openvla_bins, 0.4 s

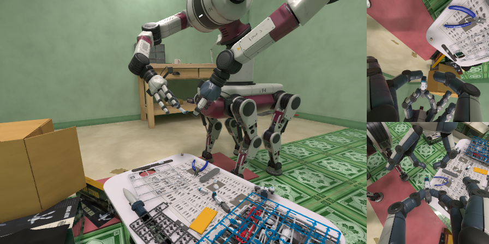R -30 -72 744, 67 74 -2, -25 20 -95, 6, tips 0 -13 144, 23 77 145, 0 11 146, -23 78 145. L 50 -33 724, -48 76 43, -28 33 -90, 18, tips 0 19 129, 23 -101 131, 0 -17 131, -23 -102 129. Camera 608, -3 -97 -24

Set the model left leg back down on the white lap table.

137 127 122 130 121 127 0 128 128 128 128 128 128 128 128 128 128 128 128 117 117 132 129 130 135 38 128 128 128 128 128 128 128 128 128 128 128 128
